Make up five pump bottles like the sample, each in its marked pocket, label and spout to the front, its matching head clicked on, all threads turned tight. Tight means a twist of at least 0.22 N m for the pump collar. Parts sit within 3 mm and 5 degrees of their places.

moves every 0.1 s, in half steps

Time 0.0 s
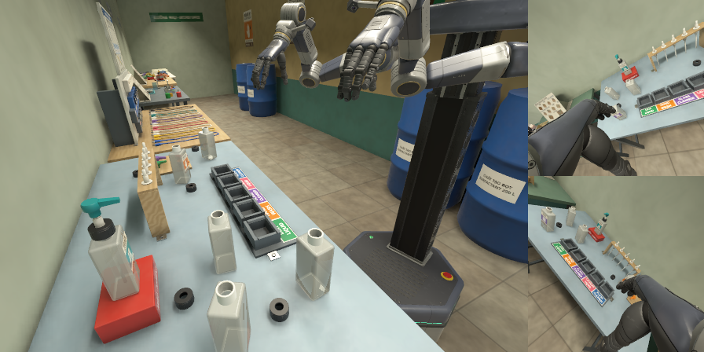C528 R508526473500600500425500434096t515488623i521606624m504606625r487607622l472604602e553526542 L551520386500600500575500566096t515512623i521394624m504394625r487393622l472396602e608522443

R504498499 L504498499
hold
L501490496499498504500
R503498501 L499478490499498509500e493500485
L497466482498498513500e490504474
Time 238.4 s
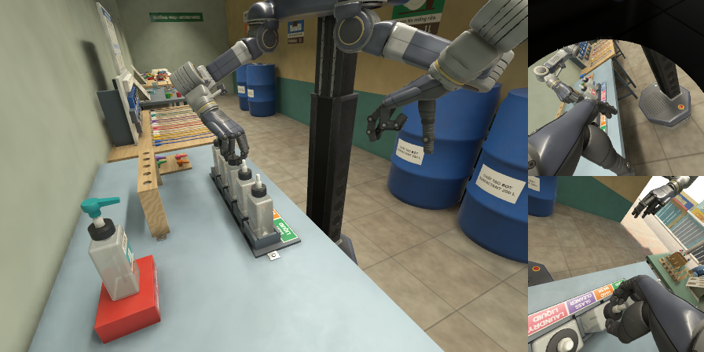C528 R476566406499600501580501440027t515526624i524568625m506568625r491540559l479540553e440524493 L570544369500600500562500421094t515508624i524399625m506399625r490460566l479461560e626514404

R501500502500596500500l500501498e503542551
R501500502498594501500t502515496i499493498m500491497r499501498
R501500502498594501500r499501499l500501499
R501500504500596500500
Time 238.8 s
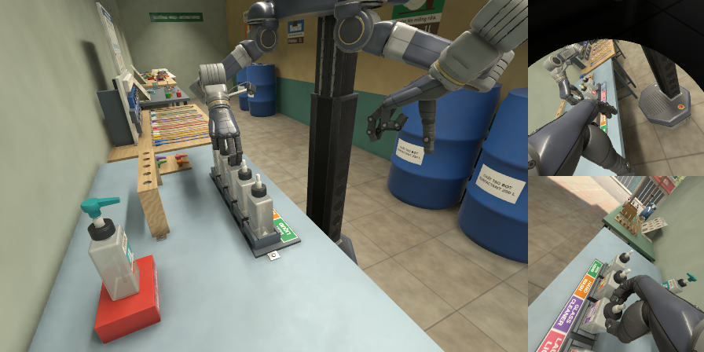C528 R477566405500600500531500405027t515527624i524568624m507568625r490541557l479541552e441532501 L570544369501600500562500421094t515508624i524399625m506399625r490460566l479461560e626514404

R501500502500598500500
R501500502500602500500r500502499l500501499
R499500503501604502500
R499500503501606502500e542492420
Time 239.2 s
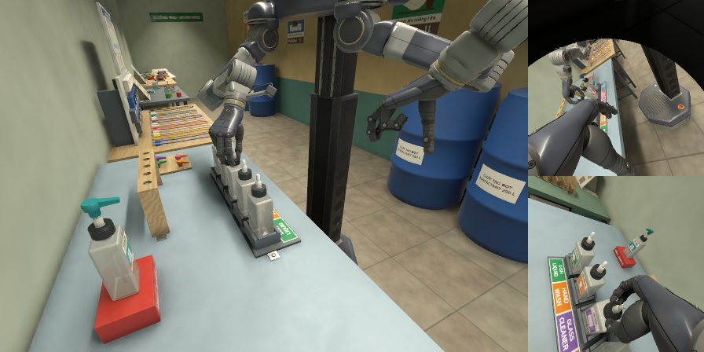C528 R477566405501600500450500414027t515527624i524568624m507568625r490543556l478542551e449537493 L570544369501600500562500421094t515508624i524399625m506399625r490460566l479461560e626514404

R499500503501608502500
R499498503501596502500e553486421
R501500504503574501500
R499498504503550501500t501508499i499496500m500496499
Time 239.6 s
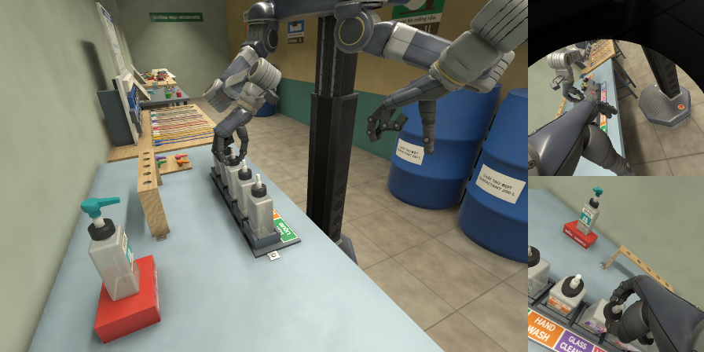C528 R477566405501600499406500465026t515527624i524568625m507568625r490543556l478542550e459535478 L570544369501600500562500421094t515508624i524399625m506399625r490460566l479461560e626514403

R499498504501526502500t500501500i500501500m500499500
R501500504501498502500t500499500i500502500m500501500
R501500504500470500500t500498500i500503500m500503500
R499500503502442499500t500497500i500504500m500504500e460502540
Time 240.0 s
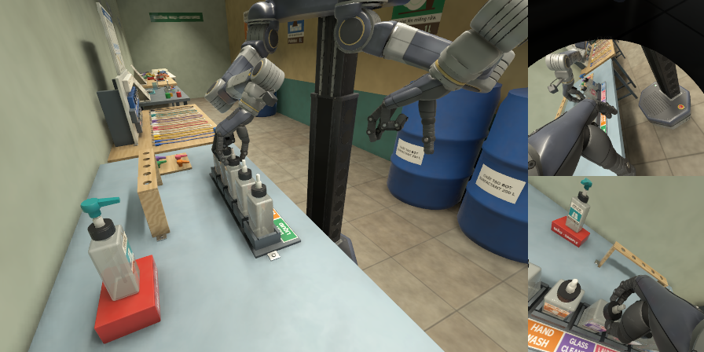C528 R477566405500600500406500466031t515524624i524570625m507570625r490543556l478542550e460535478 L570544369501600500562500421094t515508624i524399625m506399625r490460566l479461560e626514403

R499500503502414499500t500497500i500503500
R501498502500398500500i500501500e440500575
R501498504497394499500
R501498504499394498500e449488572
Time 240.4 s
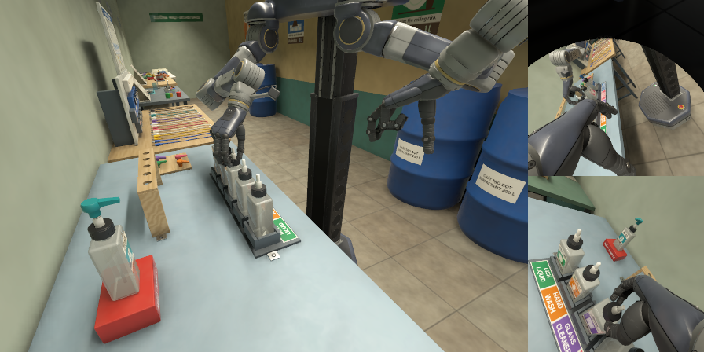C528 R476566405500600501442501419036t515522624i524573625m507573625r490543556l478542550e448535492 L570544369501600500562500421094t515508624i524399625m506399625r490460566l479461560e626514404

R503498503499392498500t500498500i500501500m500501500r500498504l500498504
R501498502497396499500m500502500r500499504l500499503
R501498502497402499500i500502500r500498507l501498505
R498498501499406498500t500499500r500499504
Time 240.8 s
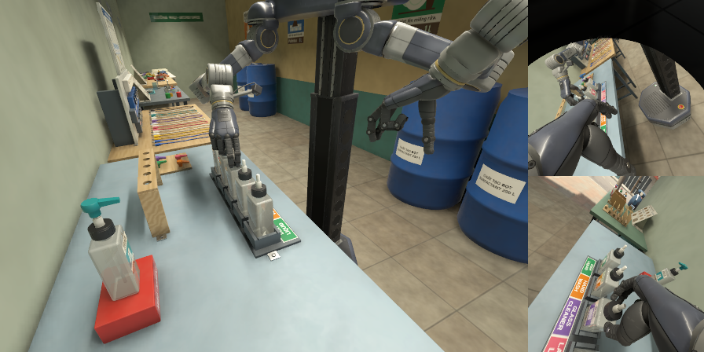C528 R477566406499600501525501403039t515520624i524574625m507574625r490541560l478540554e440530501 L570544369501600500562500421094t515508624i524399625m506399625r490460566l479461560e626514404

R500496500499408498500r500500503l500500502
R501496502499406498500r500500502l500500502
R501498504499400498500r500500502
R501498502499396498500r500500502l500500502
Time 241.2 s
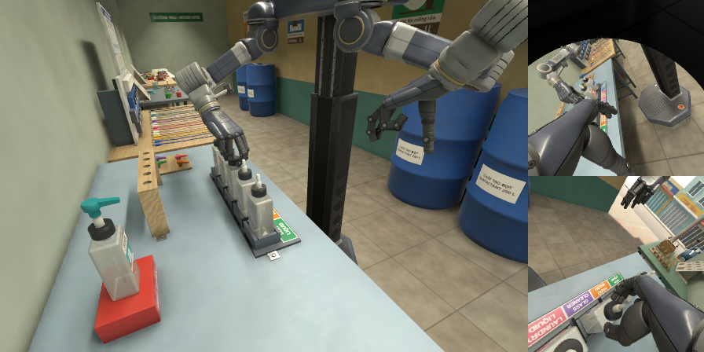C528 R476566406499600501582501443040t515520624i524574625m507575625r490541564l478539557e440525493 L570544369501600500562500421094t515508624i524399625m506399625r490460566l479461560e626514404

R503498501499394498500r500500502l500500502e532452406
R503498501499398498500r500499501
R501496502498418501500
R501498504498442501500t500504500i500496500m499495500
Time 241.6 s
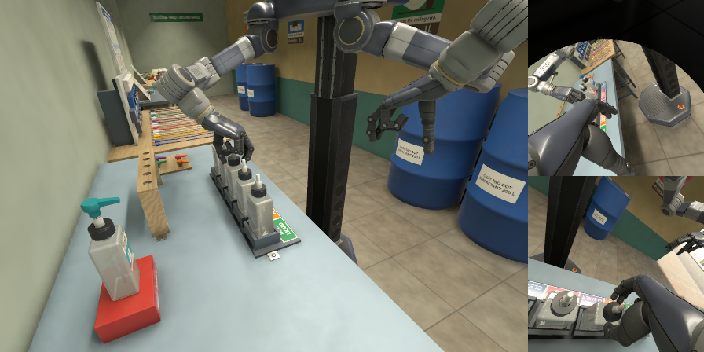C528 R477566405501600500600499505040t515520624i524574625m507575625r490540566l478539559e449515474 L570544369501600500562500421094t515508624i524399625m506399625r490460566l479461560e626514404

R499500504500466500500
R499500504500484500500t500504500i500496500m500495500l501500500
Rt500503500i500496500m500496500
Rt500501500i499500500m500499500
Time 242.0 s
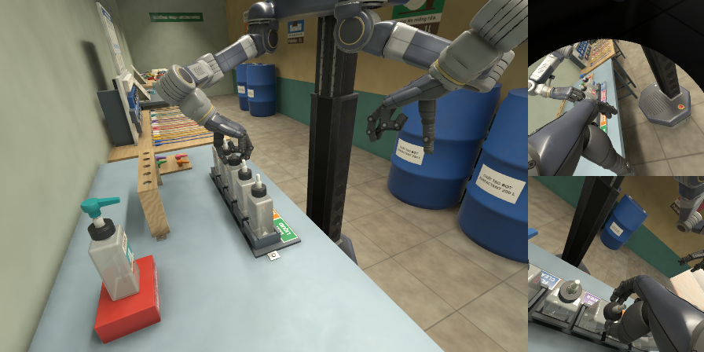C528 R477566405501600500596499528031t515524624i524569625m506569625r490540566l479539559e452513470 L570544369501600500562500421094t515508624i524399625m506399625r490460566l479461560e626514404

R501498502501500502500t501507499i499498500m500497499r500500499l500500499
Rt501511497i499496499m500495498r500500497l500500497
Rt500506499i500498500m500497499
R499500504t500506498i500497499m500496498r500500497l501500497
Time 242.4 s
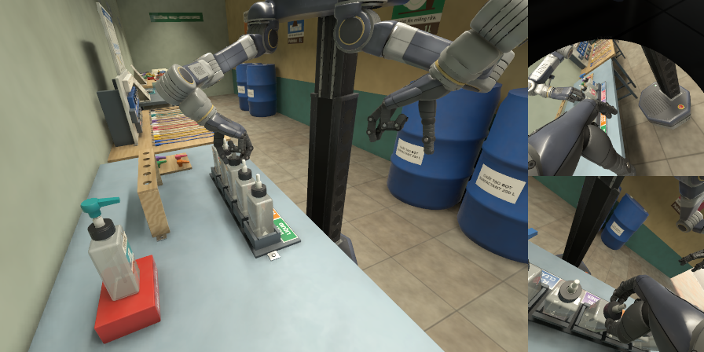C528 R477566405500600500596500528028t515526624i523569625m506568625r490540563l479539557e452513470 L570544369501600500562500421094t515508624i524399625m506399625r490460566l479461560e626514404

R499500504500506500500t500508498i500496499m500494498r500500497
R501498504500524500500m500495498l501501498
R501498504500548500500t501510498i499496499m500494498r500500497l500500498e466520544
R499500503498576501500l500500498
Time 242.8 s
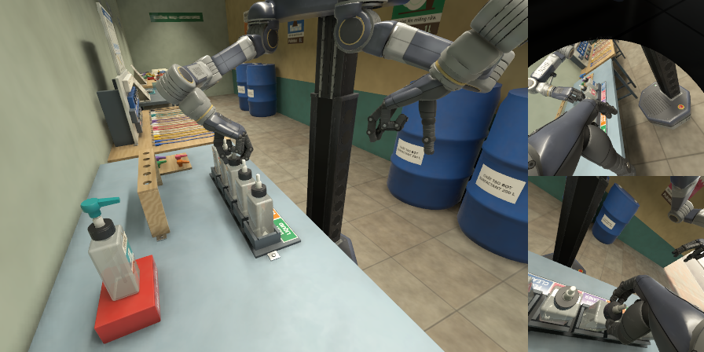C528 R477566405500600501600500509028t514526624i524568625m506568625r490540560l479540554e448515475 L570544369500600500562500421094t515508624i524399625m506399625r490460566l479461560e626514404

R497500505498598501500t502511498r500501497l500500498
R497498505498606501500t502512497i499495499m500493498l500501498e460542594
R499500504500606500500t502514497i499494499m500492498
R501500502499600498500t502515497r499501499l500501499
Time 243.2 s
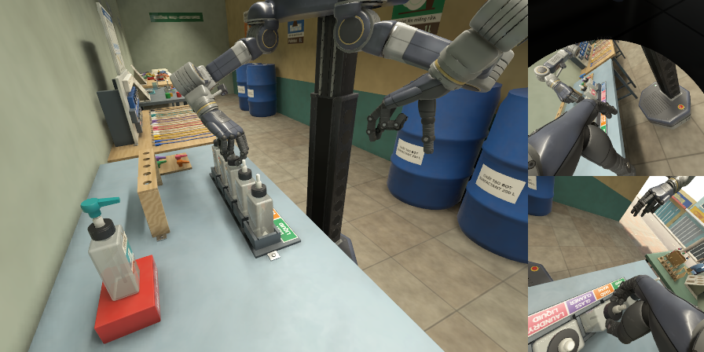C528 R476566406499600501579501439027t515526624i523568625m507568625r490541557l479541552e440524494 L570544369501600500562500421094t515508624i524399625m506399625r490460566l479461560e626514404

R501500502497596499500l500501499e503542549
R499500504500594500500r500501499
R499500504500592500500t502512497r500502499
R501502504500594500500t502510497i499495499m499493498
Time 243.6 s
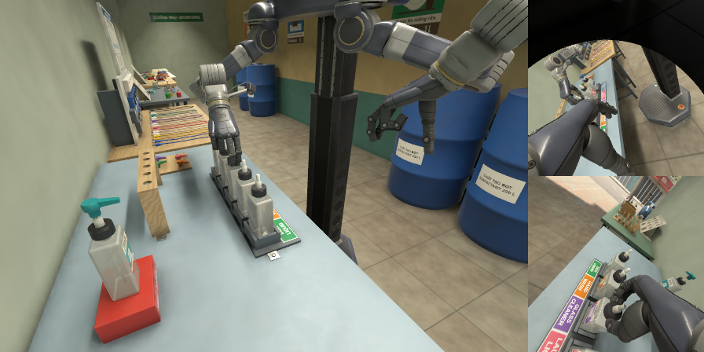C528 R476566406500600500521500402027t515527624i523568625m507568625r490542556l478542551e441532501 L570544369500600500562500421094t515508624i524399625m506399625r490460566l479461560e626514403

R501502504501598502500t502509498
R499500503501602502500t501508498i500496499m499494498
R499500503501606502500t501510498i500495499m500494498
R501502504501608502500e548498420
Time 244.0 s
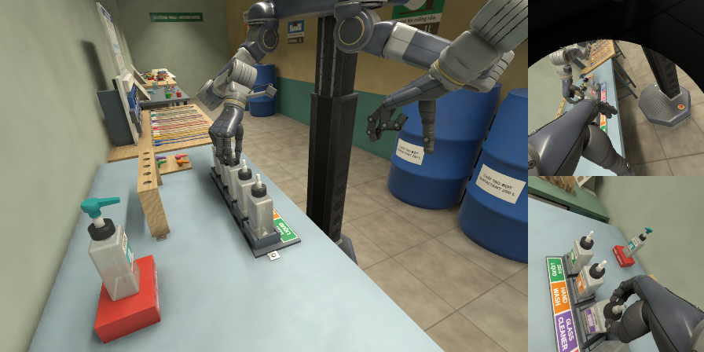C528 R476566406501600500448500414027t515526624i524568625m506568625r490543556l478542551e449537493 L570544369501600500562500421094t515508624i524399625m506399625r490460566l479461560e626514403

R501502504501608502500t501512497i499494499m500493498
R499500504501594502500e552486425
R501500504502572499500t501511497
R501500504502548499500t501505499i500498499m500497499
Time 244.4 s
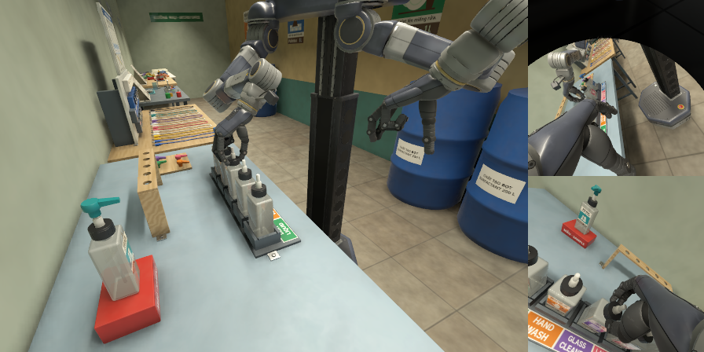C528 R477566406500600499408500461027t515526624i524568625m506567625r490543556l478542551e459535478 L570544369501600500562500421094t515508624i524399625m506399625r490460566l479461560e626514404

R501500504503524501500t501500500i500501500m500501500
R499500504501496502500t500499500i500502500m500502500
R499500503500468500500t500498500i500503500m500503500
R499500503500440500500t500496500i500504500m500504500e458502540
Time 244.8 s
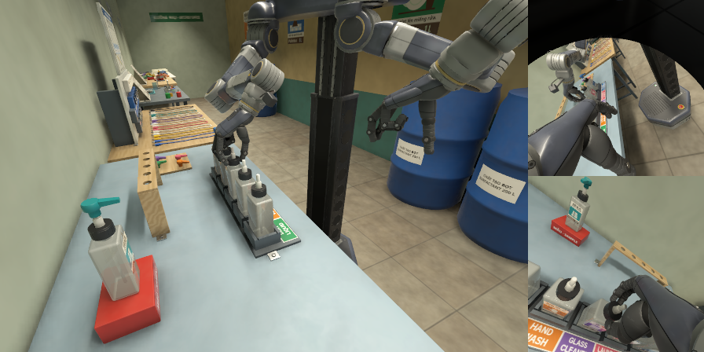C528 R477566406500600500404500470030t515524624i524569625m506569625r490543556l478542551e460535478 L570544369501600500562500421094t515508624i524399625m506399625r490460566l479461560e626514404

R499500503500414500500t500495500i500505500m500505500r500499502l500499502
R499498503500400500500i500503500r500499504l500499503
R501498502499398498500r500497505l501497504e445496574
R503498501499398498500r500499506l501499505
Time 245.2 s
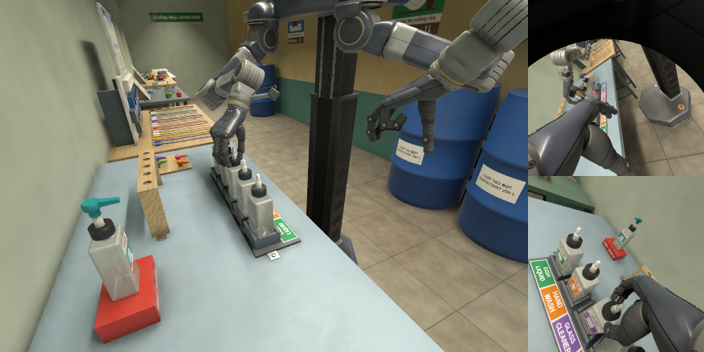C528 R476566406500600501441500419040t515520624i524574625m506574625r490542559l478541553e448535493 L570544369500600500562500421094t515508624i524399625m506399625r490460566l479461560e626514404

R503498501499398498500
R503496501497410499500r500501503l500500503e468476537
R501496502497432499500t500501500m500499500r500500503l500500503
R501498502497456499500t500505500i500496500m500495500r500499502
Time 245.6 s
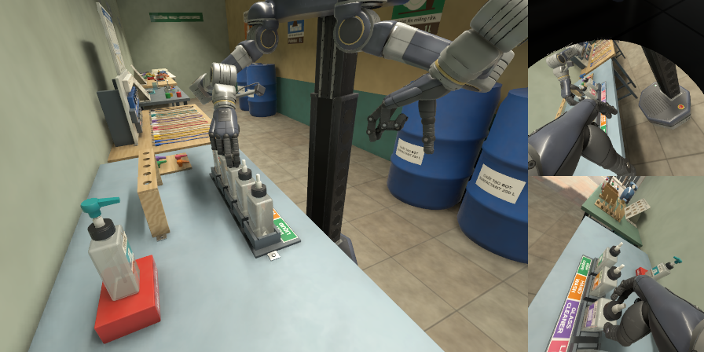C528 R477566406499600501512501401040t515519624i524574625m506574625r490541565l479539559e441531501 L570544369501600500562500421094t515508624i524399625m506399625r490460566l479461560e626514404

R501498502499478498500
R499498503500492500500i500496500m500495500
Rt500503500i500496500m500497500
Ri500499500m500498499l500500499
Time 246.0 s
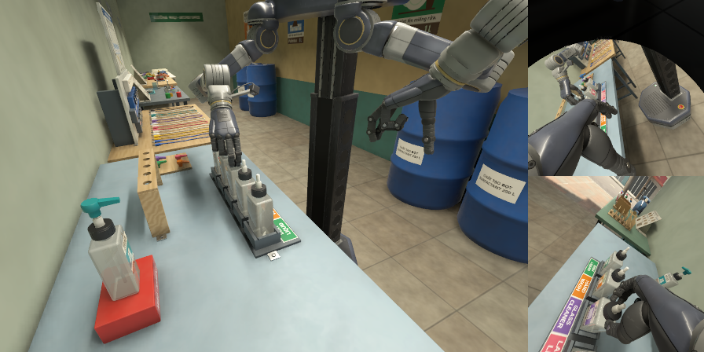C528 R477566406499600500522500402030t515524624i524569625m506568625r490540566l479539560e440530501 L570544369500600500562500421094t515508624i524399625m506399625r490460566l479461560e626514404

Rt501509498i499497499m500496498r500501498l500500498
Rt501515496i499494498m500493497r500500497l501500497
R501500502499508498500t502523492i498489497m500489496r500500497
R501498502499520498500t503528490i498486496m500487495r500500497l501501497
